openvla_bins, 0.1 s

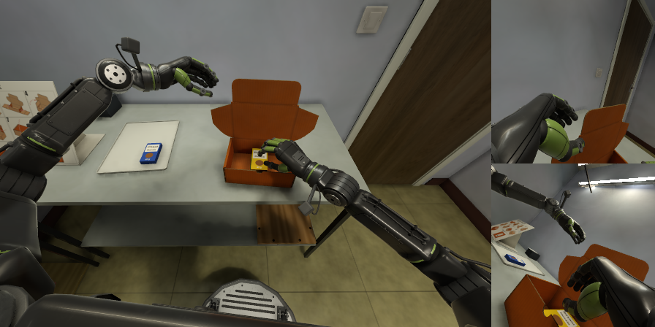R 60 -17 547, -57 0 82, -44 -84 -31, 20, tips 15 29 124, 21 64 125, 4 64 125, -12 65 121, -27 67 109. L -99 -220 501, 83 37 42, -23 91 -35, 32, tips 15 -24 124, 21 -70 125, 4 -70 125, -13 -71 122, -27 -73 109. Base. Head 6 49. Camera 1348, 0 -66 -75

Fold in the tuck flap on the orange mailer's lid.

128 129 129 128 128 128 53 128 128 128 128 128 128 128 128 128 128 128 128 128 128 128 131 123 130 117 131 119 85 128 128 128 128 128 128 128 128 128 128 128 128 128 128 128 128 128 128 128 128
